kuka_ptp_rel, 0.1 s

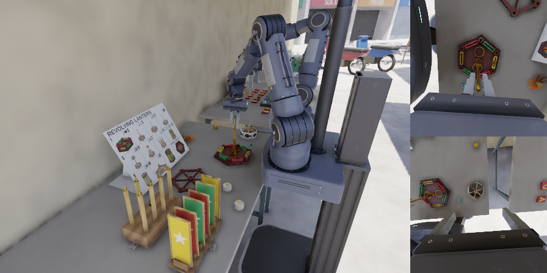R joints 11 -3 -1 105 -20 75 -7, 341 -352 1147, 0 0 -100, 0 -100 0, 110. L joints -56 41 -16 104 -6 49 141, 349 -58 1011, 0 0 -100, 100 7 0, 15. Torso joints 585. Base. Camera 8 988 1460, 40 -81 -43, -90 -43 -2

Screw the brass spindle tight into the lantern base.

L: PTP_REL {A1 -0.09, A2 -0.02, A3 -0.07, A4 -0.02, A5 -0.01, A6 0.15, A7 0.12}
L: GRIP(0.4)
